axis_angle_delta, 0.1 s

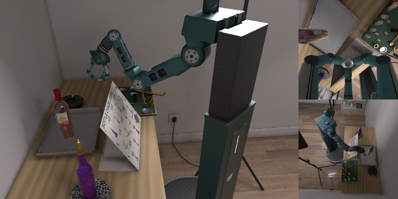R 536 205 301, 2 11 -99, -55 -83 -10, 27, tips 0 -23 136, 18 11 136, -19 11 136. Base. Camera -511 856 901, 61 -59 -52, -70 -71 -2

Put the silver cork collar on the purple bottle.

position: -2.9 5.9 0.7; rotation: 0.03 -0.14 0.99 4.6; gripper: 1.3; thumb: 0.0 0.2 -0.2; index: -0.4 -0.2 -0.2; middle: 0.4 -0.2 -0.2
